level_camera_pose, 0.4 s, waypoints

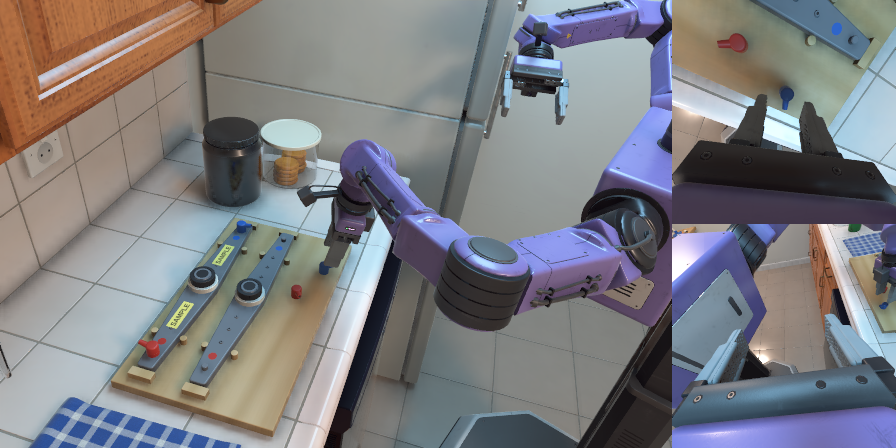R 418 430 976, -17 44 -88, -98 1 19, 94. L 44 662 796, -22 97 9, -2 -10 99, 41. Camera 742, 5 60 80, 100 -8 0
R604608494483544412402501519094 L511665449478597509498490599041

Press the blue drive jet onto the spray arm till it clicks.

L508676451500600500496500600041
